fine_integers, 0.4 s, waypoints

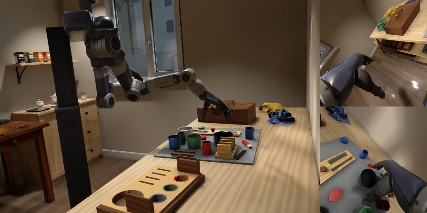R 532 -312 130, -1 1 -100, 85 -53 -1, 96, tips 15 -12 123, 24 105 124, 6 106 125, -10 40 67, -22 39 60. L 307 335 264, 0 0 -100, -97 -24 0, 96, tips 15 12 123, 21 -106 124, 4 -106 125, -13 -107 122, -28 -104 102. Base. Camera -69 -1398 432, 29 94 -18, 95 -31 -9
53186,-31161,13007,-27400,-15127,74,9600,1505,-1226,12300,2369,10540,12434,606,10631,12534,-1020,3984,6655,-2165,3889,6015,30672,33522,26383,-24745,19302,-8,9600,1503,1200,12308,2111,-10567,12423,400,-10621,12530,-1256,-10690,12154,-2816,-10437,10222,0,0,0

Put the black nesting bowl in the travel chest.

55338,-34374,8126,-28134,-13880,2,9600,1492,-1200,12307,2374,10542,12433,543,10631,12533,-1039,3999,6702,-2139,3879,6038,30606,33472,26363,-24828,19277,26,9600,1502,1198,12309,2112,-10566,12424,400,-10619,12530,-1257,-10690,12154,-2817,-10436,10223,-11,-2,1
